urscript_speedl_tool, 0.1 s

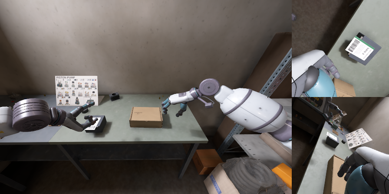R 162 418 463, -13 98 12, -95 -16 27, 53, tips 21 21 153, 30 94 154, 6 95 154. L -300 384 422, 42 19 89, -1 -98 21, 57, tips 22 -2 154, 22 -106 154, 9 -55 93. Base. Head 0 33. Camera 623, 0 54 84, 100 0 0

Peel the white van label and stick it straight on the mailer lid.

speedl(in_tool([0.000, 0.000, 0.000, 0.00, 0.00, 0.00]), a=5) # right
rq_move(140) # right
set_thumb([0.000, 0.000, 0.000]) # right
set_index([0.000, 0.000, 0.000]) # right
set_middle([0.000, 0.000, 0.000]) # right
speedl(in_tool([0.086, -0.113, -0.100, 0.00, 0.00, 0.00]), a=5) # left
rq_move(155) # left
set_thumb([0.000, -0.036, -0.005]) # left
set_index([0.000, 0.044, -0.004]) # left
set_middle([0.000, 0.000, 0.000]) # left
set_base([0.000, 0.000, 0.00])
set_head([0.00, 0.00])
